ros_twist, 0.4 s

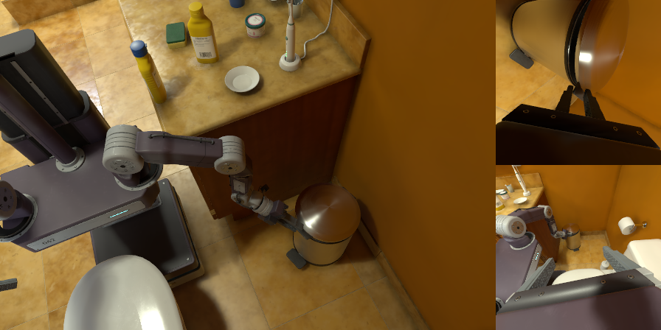R 409 -72 980, -3 79 -61, 99 12 11, 110. L 291 608 384, 54 57 -63, 34 53 77, 26. Camera 689 369 1671, -49 12 -87, 38 92 -9

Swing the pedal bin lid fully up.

right_twist: {linear: {x: 0.000, y: 0.000, z: 0.000}, angular: {x: 0.00, y: 0.00, z: 0.00}}
right_gripper: {position: 0.110}
left_twist: {linear: {x: -0.016, y: 0.054, z: 0.186}, angular: {x: -0.45, y: -0.31, z: 0.39}}
left_gripper: {position: 0.026}
